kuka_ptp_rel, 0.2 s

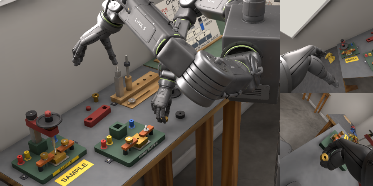R joints 88 46 -129 123 50 -22 20, 359 -81 44, 0 0 -100, 24 97 0, 19, tips 12 23 104, 20 55 105, 5 55 105, -8 34 51, -18 34 47. L joints 164 68 -129 113 101 -81 40, 440 310 472, 0 0 -100, -100 0 0, 81, tips 13 10 103, 18 -89 104, 3 -90 105, -11 -90 102, -24 -88 86. Torso joints 798. Base. Camera 4 1350 1010, 26 -83 -50, -96 -26 -7

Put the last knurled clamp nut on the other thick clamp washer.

R: PTP_REL {A1 4.54, A2 -7.59, A3 0.02, A4 -4.81, A5 27.84, A6 1.86, A7 -26.14}
R: GRIP(4.6)
R: SET_ring({ring_x 0.1, ring_y 0.0, ring_z -2.1})
R: SET_little({little_x 0.0, little_y 0.5, little_z -1.1})
L: PTP_REL {A1 0.06, A2 0.16, A3 -0.12, A4 0.36, A5 -0.16, A6 0.08, A7 0.21}
SET_torso({t1 1.7})
